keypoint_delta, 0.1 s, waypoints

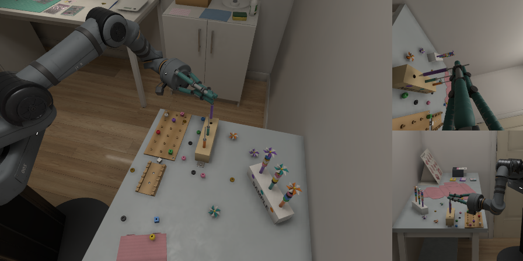R 54 476 541, 72 0 -70, 35 -87 35, 8. Base. Camera 647, 1 77 64, 100 -1 0

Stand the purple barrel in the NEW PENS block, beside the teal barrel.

R501522500503493503498506498 B500500500
